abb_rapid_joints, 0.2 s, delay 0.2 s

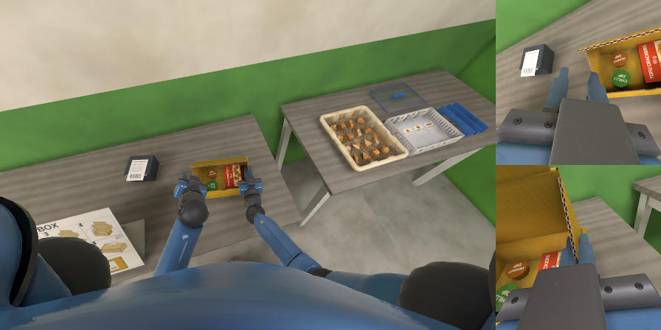R joints -39 0 73 -104 -28 110, 553 34 895, 97 20 -15, 20 -98 -1, 6. L joints -17 -25 134 -38 -66 6, 429 242 1019, 75 36 -55, 3 -86 -52, 30. Torso joints 756. Base. Camera 98 4 1668, 53 3 -85, 6 -100 0
T_ROB_R: MoveAbsJ [-38.6,-0.1,73.0,-103.8,-27.7,110.3], vmax, fine, tool0;
T_ROB_R: g_MoveTo 6.0;
T_ROB_L: MoveAbsJ [-16.8,-25.5,134.1,-38.1,-66.3,6.2], vmax, fine, tool0;
T_ROB_L: g_MoveTo 29.7;
Set_torso [756.4];
Set_base [0.0,0.0,0.0];

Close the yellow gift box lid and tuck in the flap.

T_ROB_R: MoveAbsJ [-38.6,0.0,72.9,-103.6,-27.6,110.2], vmax, fine, tool0;
T_ROB_R: g_MoveTo 0.4;
T_ROB_L: MoveAbsJ [-15.3,-8.4,140.6,-25.5,-95.5,-39.5], vmax, fine, tool0;
T_ROB_L: g_MoveTo 52.1;
Set_base [0.1,0.0,0.0];
